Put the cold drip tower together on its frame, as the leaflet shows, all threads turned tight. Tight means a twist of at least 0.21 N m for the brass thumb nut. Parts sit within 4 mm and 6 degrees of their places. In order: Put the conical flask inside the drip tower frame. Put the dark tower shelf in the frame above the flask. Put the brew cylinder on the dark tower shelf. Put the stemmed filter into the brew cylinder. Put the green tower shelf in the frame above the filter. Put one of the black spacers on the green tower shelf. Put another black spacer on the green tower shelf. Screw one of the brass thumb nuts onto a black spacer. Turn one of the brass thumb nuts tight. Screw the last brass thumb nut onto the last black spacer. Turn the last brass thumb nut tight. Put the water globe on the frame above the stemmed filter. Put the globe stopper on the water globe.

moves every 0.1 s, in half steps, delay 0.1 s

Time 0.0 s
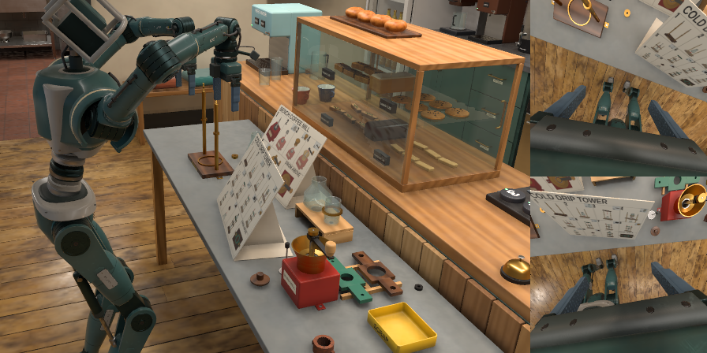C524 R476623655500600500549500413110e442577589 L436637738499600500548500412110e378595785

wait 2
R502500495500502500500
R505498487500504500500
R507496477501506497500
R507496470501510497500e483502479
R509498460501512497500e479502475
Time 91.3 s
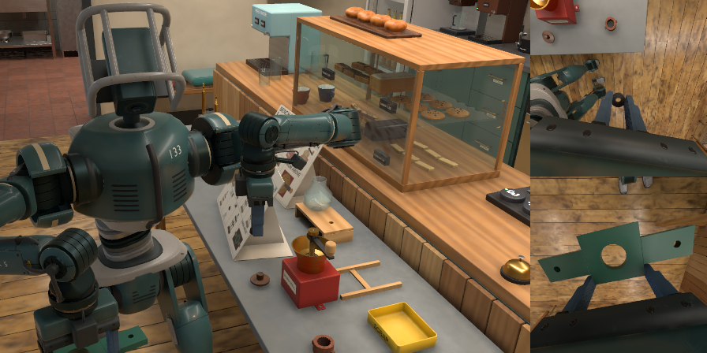C524 R437660424500600500582500557083e369623449 L502643507500600500512500401021e549606563

hold
hold
B498500501
B495500502
B489501503
B483502504
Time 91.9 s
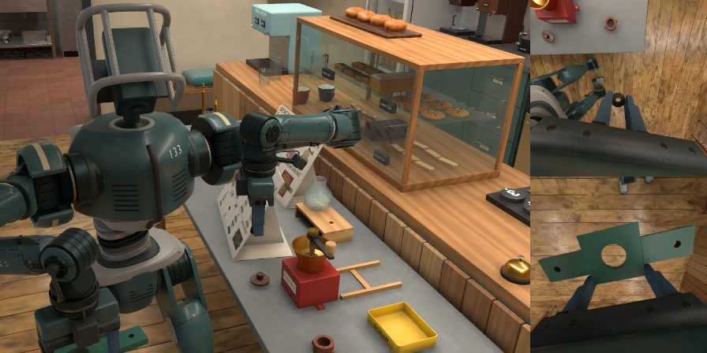C524 R437660425500600500582500557083e368623451 L502643508500600500512500401021e548606565

B477503506
B471503508
B465503510
B460504511
B455504512
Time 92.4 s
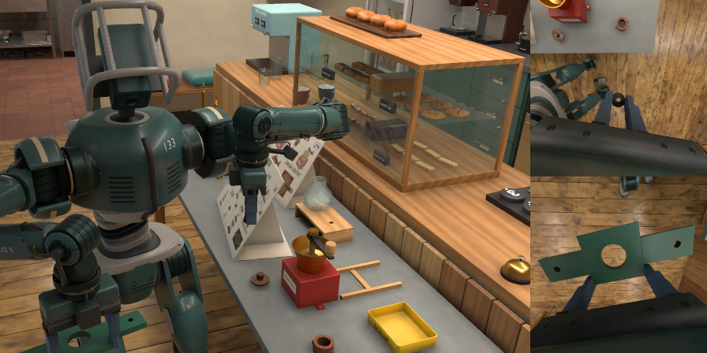C524 R434660438500600500580500559083e364623463 L497643523500600500515500401021e541606583

B451505513
B446505515
B442506516
B438505517
B435506518
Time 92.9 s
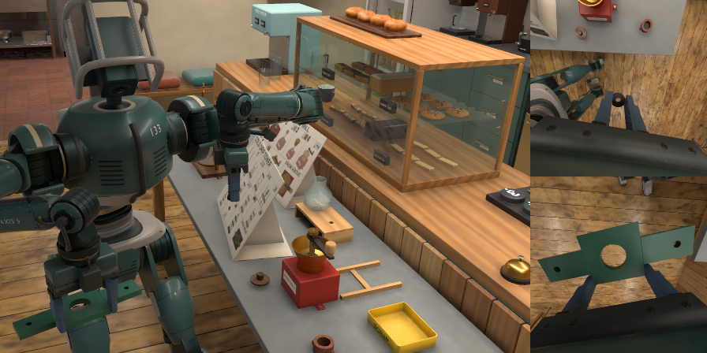C524 R427660463500600500577500564083e356623485 L485643551500600500520500402021e526606614

B432506519
B429507519
B427506520
B426506520
B425506521
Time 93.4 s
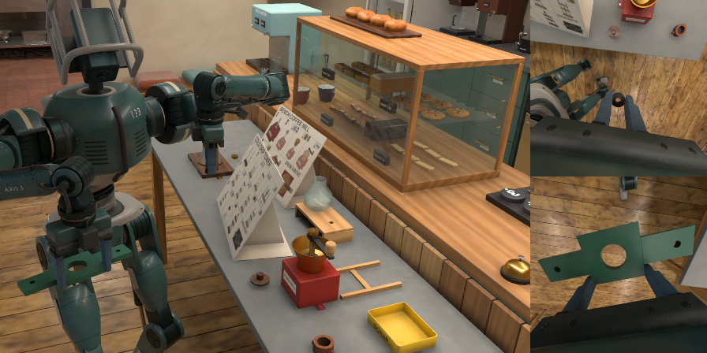C524 R416660495500600500573500569083e343623512 L468643587500600500527500404021e503606654

B424507521
B423507521
B423507521
B424507521
B425507521
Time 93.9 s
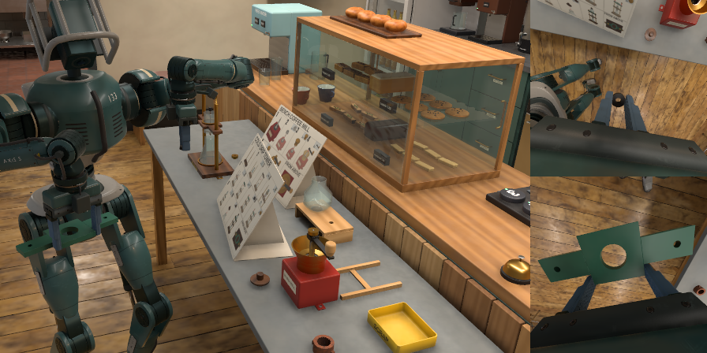C524 R402660530500600500567500574083e328623541 L446643625500600500534500406021e477606694

B427506520
B429506519
B431506519
B434506518
B438506517
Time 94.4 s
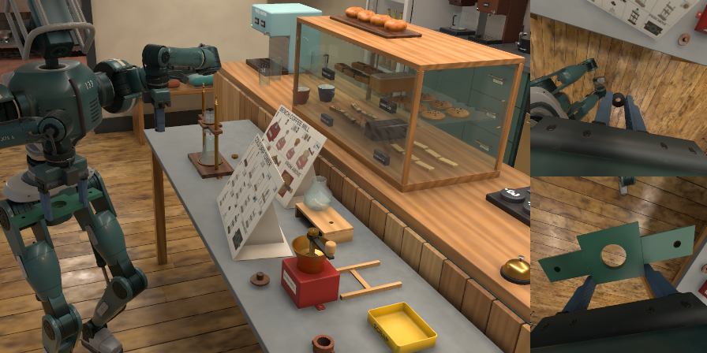C524 R386660560500600500562500579083e311623566 L423643659500600500540500409021e449606729

B441506516
B446505515
B450504514
B455504513
B460504511
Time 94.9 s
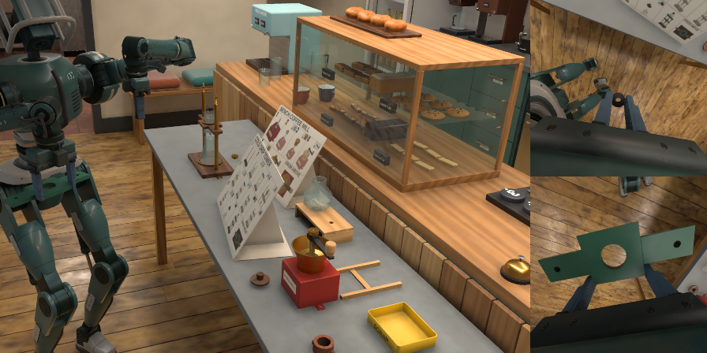C524 R372660584500600500557500582083e298623584 L404643684500600500545500411021e427606754

B465504509
B471503508
B477502507
B482502505
B488501503
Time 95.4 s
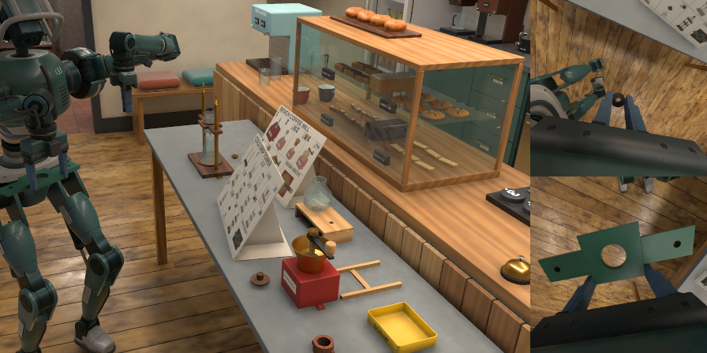C524 R364660596500600500555500584083e291623594 L393643697500600500548500412021e415606767

B494501501
B500502504
B504505511
B509509521
B512514531
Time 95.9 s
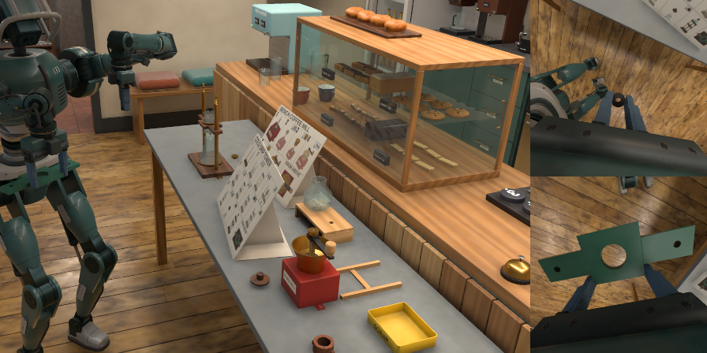C524 R367660599500600500553500585083e296623595 L393643701500600500550500414021e415606772

B516518541
B519522551
B522526559
B524530566
B526533571
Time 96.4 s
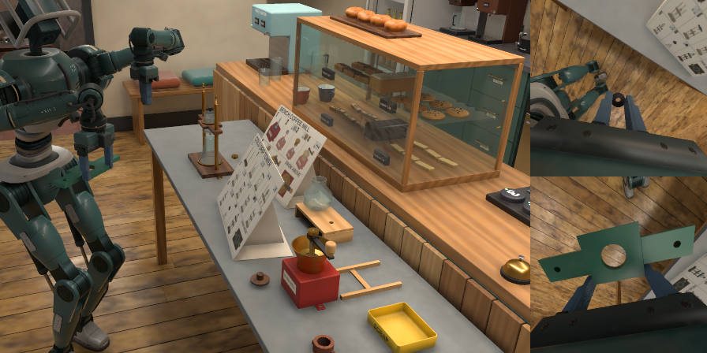C524 R401660617500600500537500593083e336623602 L410643722500600500564500424021e419606798

B528535576
B529537580
B530538583
B530538584
B530538583
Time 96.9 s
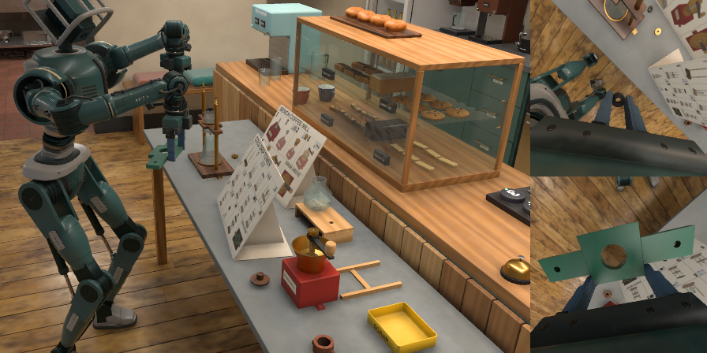C524 R450660660500600500509500600083e392623627 L429643763500600500583500445021e415606839

B530537582
L498500501 B529536579
B528534576
B526532570
B524528563
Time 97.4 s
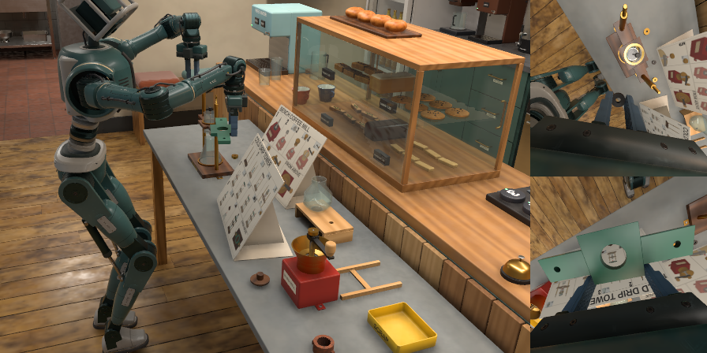C524 R485660715500600500481500598083e438623666 L435643808500600500596500471021e401606876

B521525556
B518521547
B514517538
B511512529
B507508519
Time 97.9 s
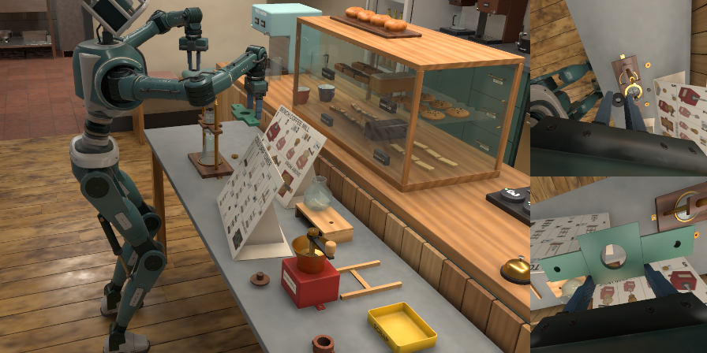C524 R497660753500600500464500593083e458623694 L432643836500600500599500488021e388606895

B503504509
hold
hold
hold
hold
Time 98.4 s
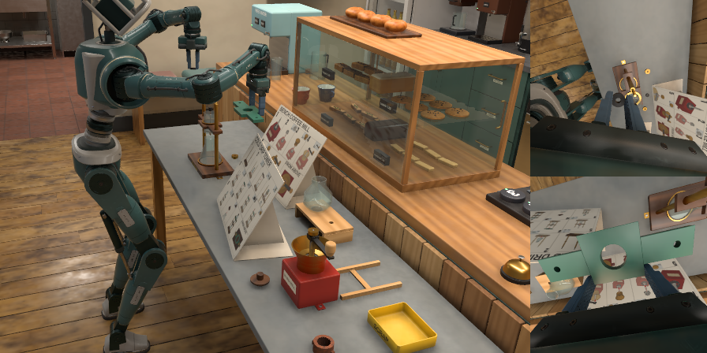C524 R498660758500600500461500592083e460623696 L431643839500600500600500491021e386606897

hold
hold
hold
R489482528 L484500537
R476464556 L471500572
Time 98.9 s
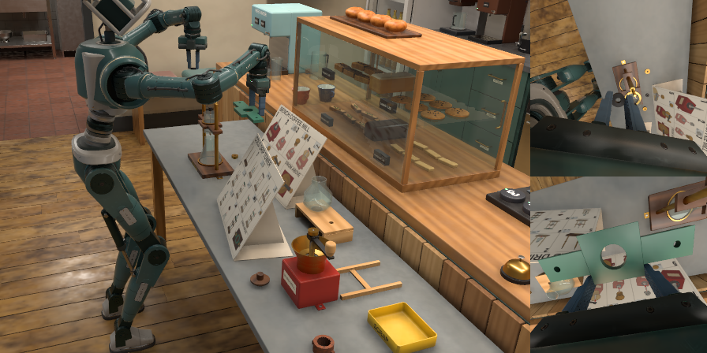C524 R498660760500600501462499592083e460622697 L430643841500600500600500491021e384606898

R463450580 L461500593
R457450585e512456556 L464500586
R453454583e507452556 L479500553
R450456580e506454562
R445464583e500454560 L498502501
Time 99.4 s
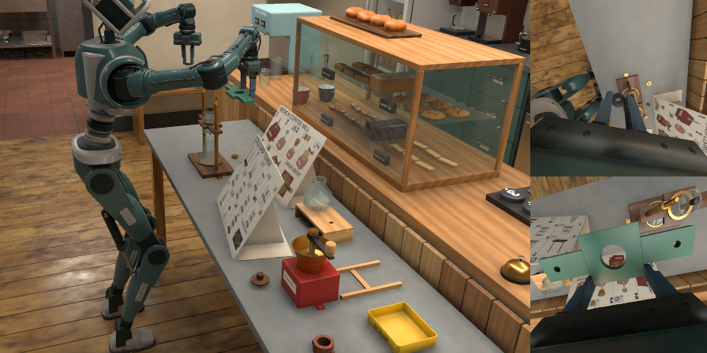C524 R487647781500600500461500592083e463613713 L423643858500600500600500491021e370611906

R440470583e498458559 L500500500
R436476582500502500500e498468563
R434484583e497478568
R434492583e496484569
R433500582e494490574
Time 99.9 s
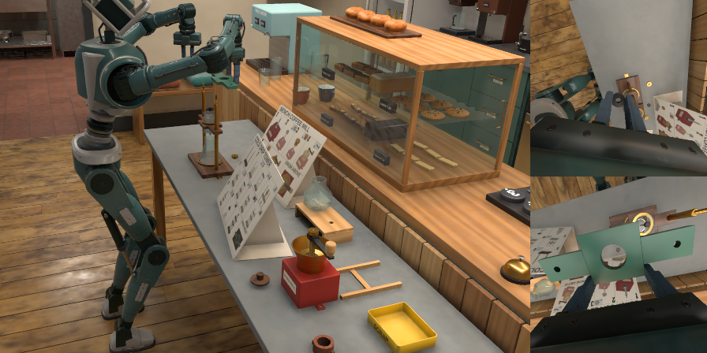C524 R470642802500600500462500593083e463605730 L423643858500600500600500491021e370611906

R434514579e492496571
R439530572e493506563
R459542549e498514541
R482544522e502518519
R496528506
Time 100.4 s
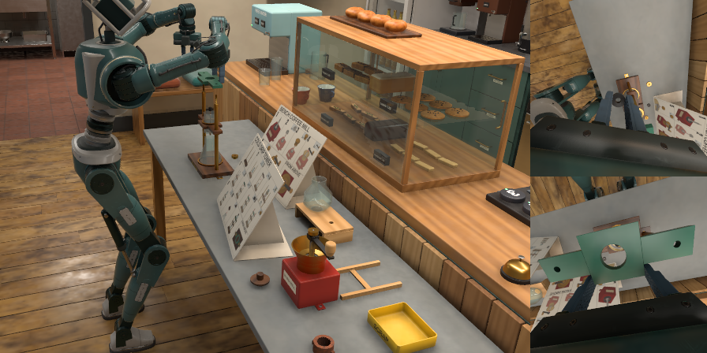C524 R458650817500600499462501593083e462606743 L423643858500600500600500491021e370611906

hold
R500500500
hold
R500500500
R500504500
R502508499502500499500
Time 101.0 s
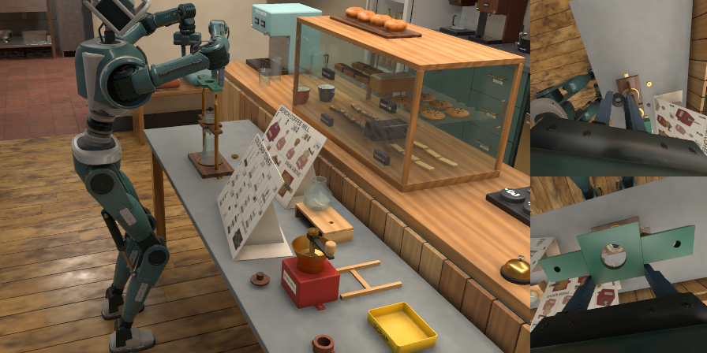C524 R458652817500600500462500593083e462607743 L423643858500600500600500491021e370611906

R502514499
R501518497
R500522500
R500520500
R500516500
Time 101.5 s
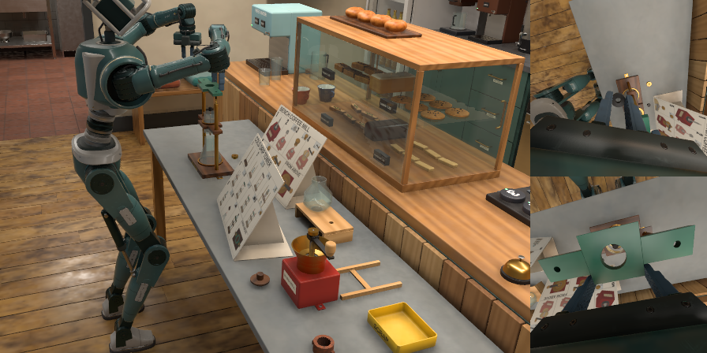C524 R458656817500600501462499593083e463610743 L423643858500600500600500491021e370611906

R502510499
R500506500
R500502500
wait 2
R500504500
R500510500
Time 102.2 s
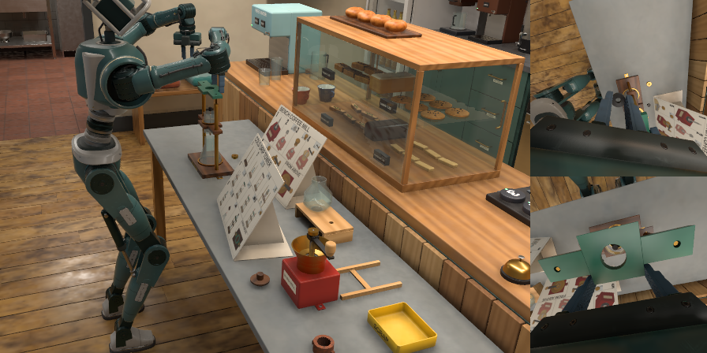C524 R458658817500600501462499593083e463611742 L423643858500600500600500491021e370611906

R500518500
R500522500
R500522500
R500518500
R500514500
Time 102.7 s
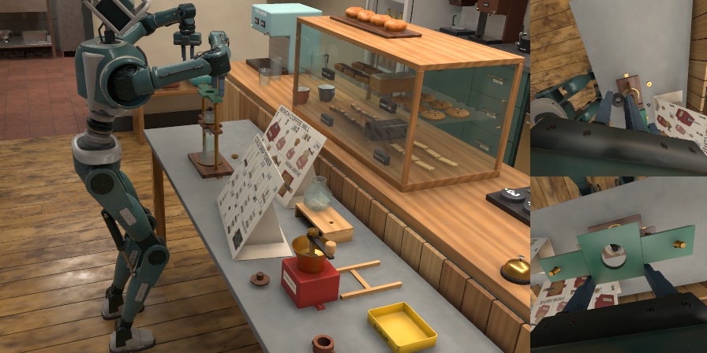C524 R458663817500600501462499593083e464613742 L423643858500600500600500491021e370611906

R500510500
hold
hold
hold
R500500500502500499519
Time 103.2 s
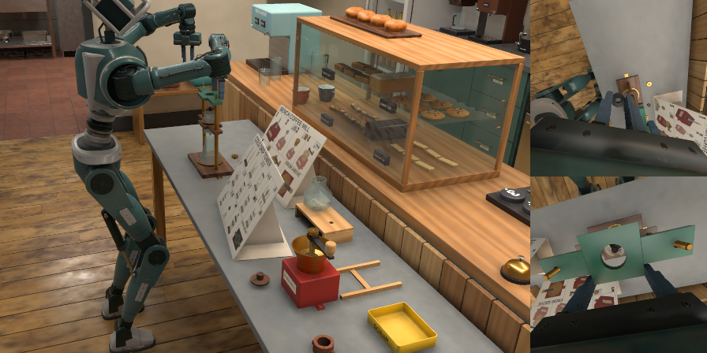C524 R458664817500600500462500593083e464614742 L423643858500600500600500491021e370611906

hold
hold
hold
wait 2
R500486500
R504474500500502500460e496480500 L505500496
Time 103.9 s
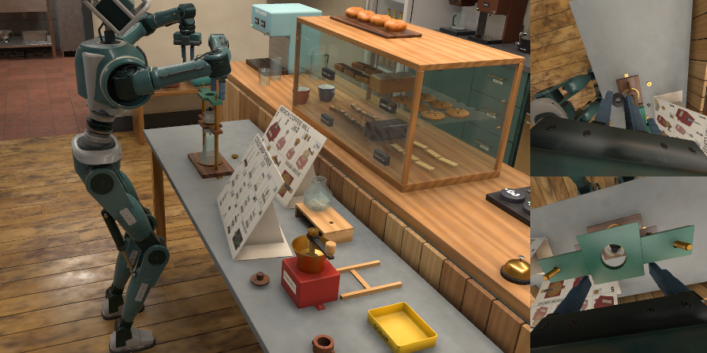C524 R458664817500600501462499593102e464614742 L423643858500600500600500491021e370611906

R521466498500504500460 L523498473506500499500e527472482
R540474496498506501460 L544496449513500498500e557450461
R564508489498508501460 L560494431517500498500e579446444
R575548486500508500462 L566496426517500498500e580444432
R574576482500510500500 L565502428517500498500e579450424
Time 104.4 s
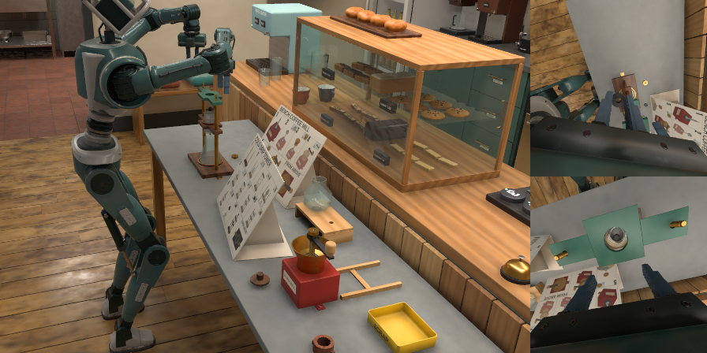C524 R468661816500600500467500594071e464613741 L433642847500600509600500491021e385600895

R564582480500510500500 L559510434516500497500e572466425
R554590478500508500500 L540526454512500497500
R549594476501508497500 L519534480507500496500
R540596476501510497500 L505526497
R530598474499510498500
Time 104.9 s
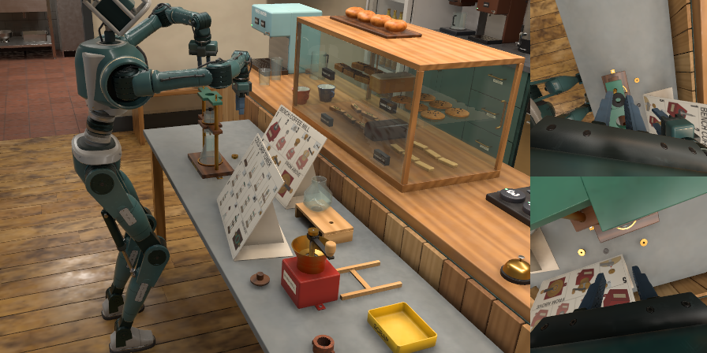C524 R483684811500600501475499597047e466626737 L443647835502598520600500491021e397597884

R522600472500508500500e503542488
R515602471500508500500
R509600469499510498500 L500500500
R503602470499510498500
R500604473500508500500
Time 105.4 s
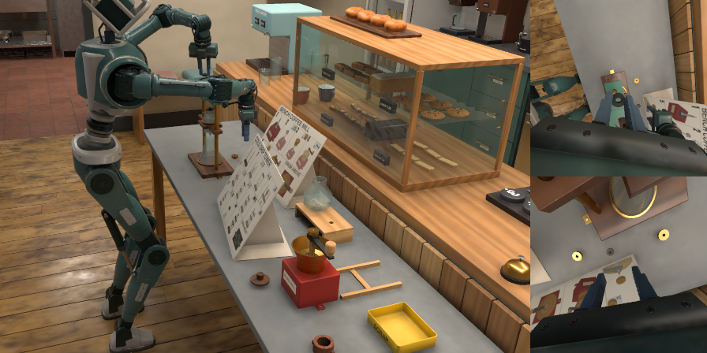C524 R488710803500600500483500599047e466639733 L443648835502598520600499491021e397597884

R498602477500508500500
R497584484500506500500e493534499
R496560493
R500532500
R500512500
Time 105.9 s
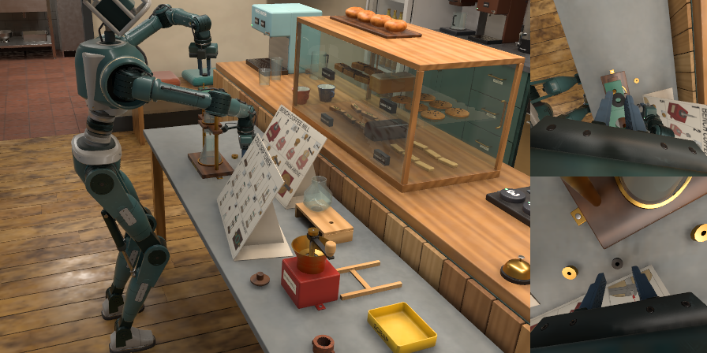C524 R487731799500600500488500599047e465648734 L443648835502598520600499491021e397598884

hold
hold
hold
L498506501
L498510501501500502500
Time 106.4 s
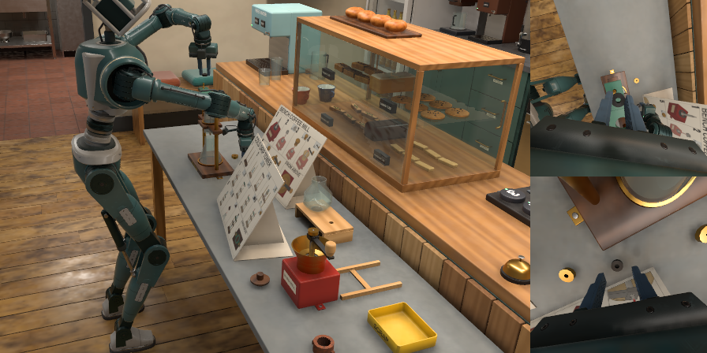C524 R487732799500600500488500599047e465648734 L443648835502598520600499491021e397598884

L496516500
L496520500
L494524501
L494524501
L496524500
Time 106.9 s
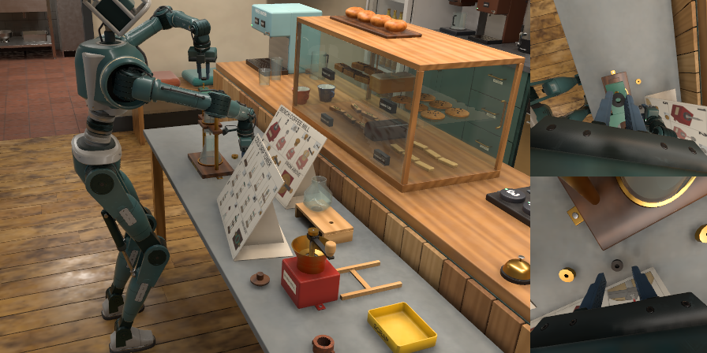C524 R487732799500600500488500599047e465648734 L442653835502598520600500491021e397600885

L498522501501500502500
L500520500
L500520500
L500522500
L498522501
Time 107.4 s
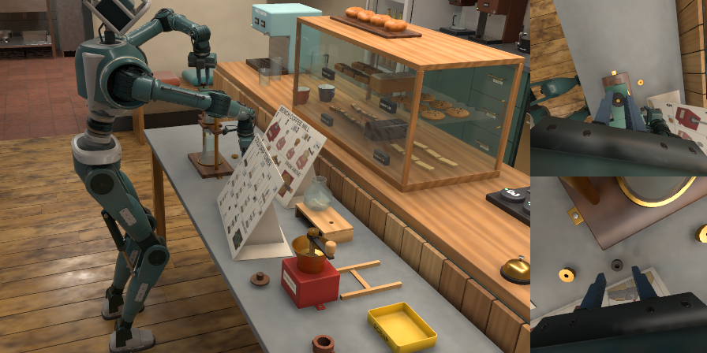C524 R487732799500600500488500599047e465648734 L442659835501598521600501491021e398603886

L500518500
L500512500
hold
hold
L500502500500500500521
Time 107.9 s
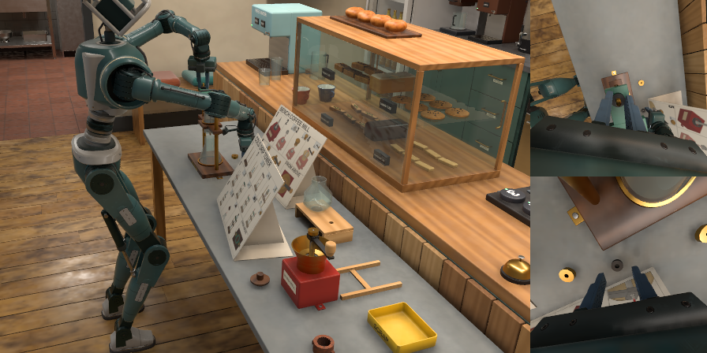C524 R487732799500600500488500599047e465648734 L442661835501598521600501491021e398604886

hold
hold
hold
hold
hold
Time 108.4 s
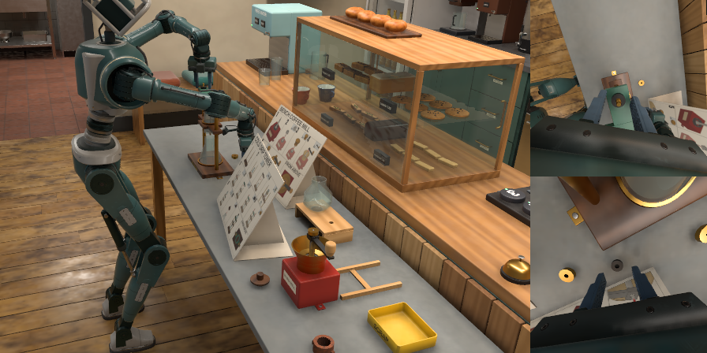C524 R487732799500600500488500599047e465648734 L442662835501598521600501491042e398604886

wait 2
R500504500
R499512498
R496522497500502500500
R494528496
R496528495
R498526496
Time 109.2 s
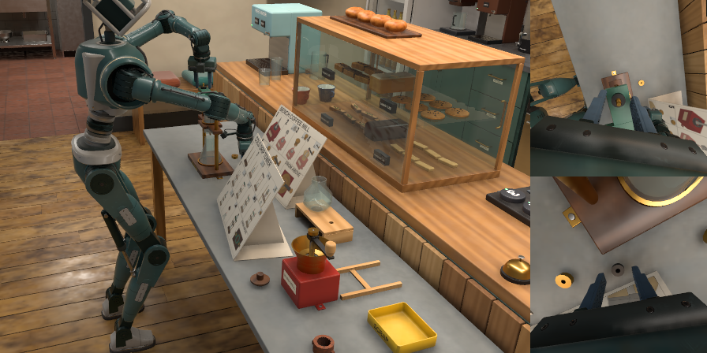C524 R486737798500600500489500599047e464651734 L442662835501598521600501491042e398604886

R499520498
R498514501
R498508501
hold
hold
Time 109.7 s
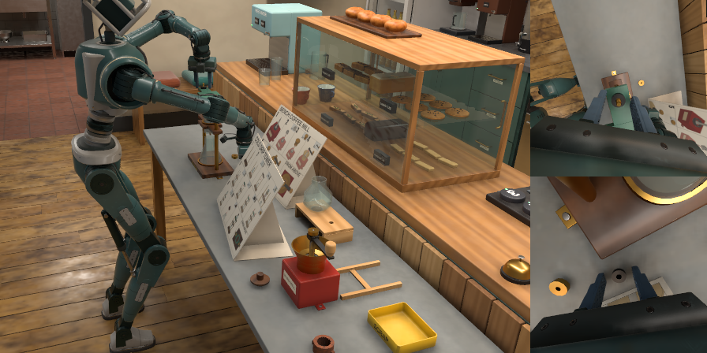C524 R486741798500600500489500599047e463653735 L442662835501598521600501491042e398604886

R500500500499500498492
hold
R500498500500500500492
R502498499500500500492
R502500499500500500492
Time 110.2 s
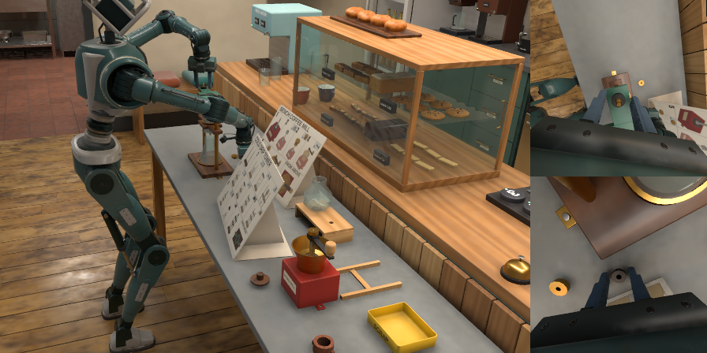C524 R486740798501600500489500599031e463653735 L442662835501598521600501491042e398604886

R500500500500500500492
R498500501500500500492
hold
R500500500500500500492
R500500500500500500492
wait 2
R500482500 L500488500
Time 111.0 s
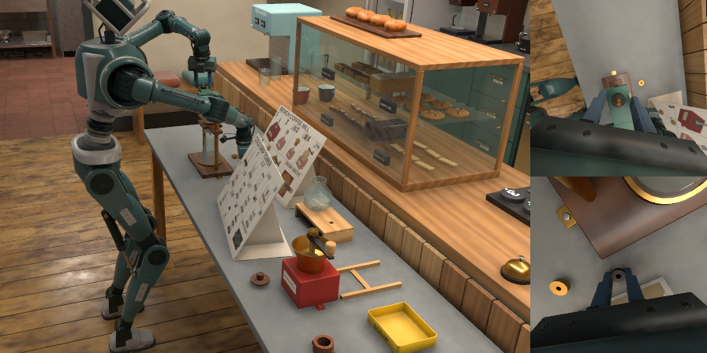C524 R486740798501600500489500599023e463653735 L442662835501598521600501491042e398604886

R503462501500504500500 L500474500
R504446503500516500500 L500454500
R504438503500528500500 L499446503498498501500
R504434505500536500500e508462489 L499456516496486500500e481478507
R506434504500538500500e507462492 L498478532493474499500
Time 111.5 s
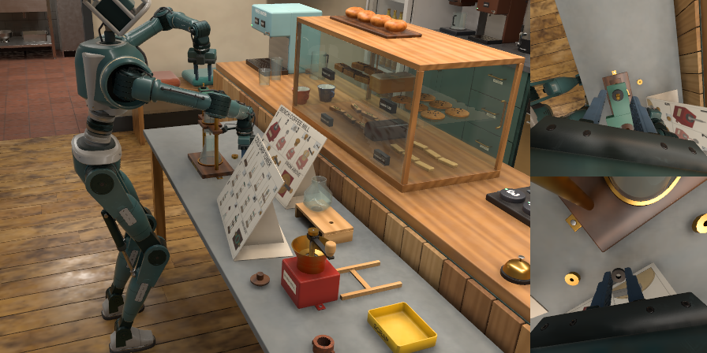C524 R487727799501600500506500600023e465646732 L441651836500598519600501495042e396599886

R506436504500538500500e506468495 L495500549491468500500
R506436504500538500500e505468493 L494520556491466500500
R505436506500538500500e504470494 L493534559490464498500
R504436505500538500500e504470498 L494544556490464498500
R503436505500538500500e503468496 L493552554489466496500
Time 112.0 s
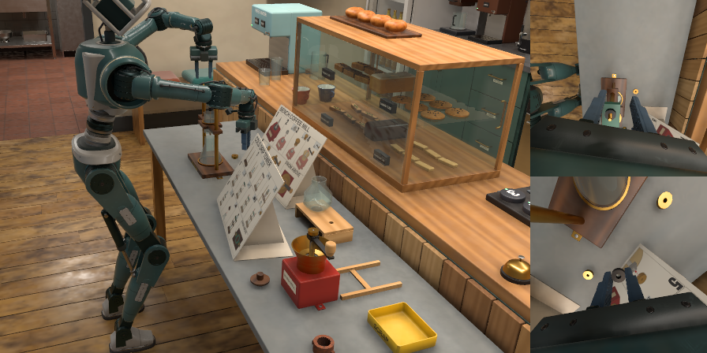C524 R488710800501600500540500592023e467637730 L440657850496599510597501525042e387604896

R503434505500538500500e503466501 L496556551491466495500
R500436504501538502500e503466496 L498558546491466495500
R499434503500538500500e502468495 L500558540491466495500
R496438500500538500500e501474497 L498558537494468496500
R495434503500538500500e500468500 L500546531496472495500
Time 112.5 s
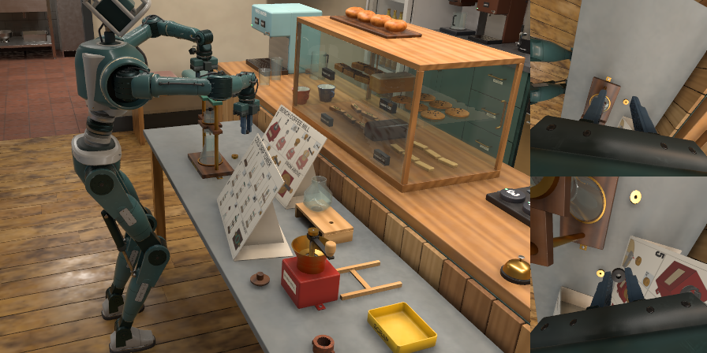C524 R488693801501600500569499573023e467629729 L440671862498600501585501553042e378613903

R490436503500538500500e498468496 L498532519496484497500
R487436502500538500500e498470496
R484438499500538500500e497468495
R482438495500538500500e496466493
R479438497500538500500e496464495
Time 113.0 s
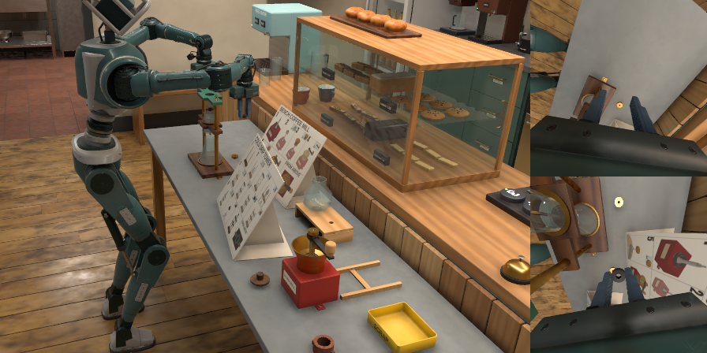C524 R484677800501600500589499545023e466620728 L440675864500600500581501559042e376615905

R478440495499540503500
R475442494499538503500
R472444493500538500500
R470446493500538500500
R467446492500538500500
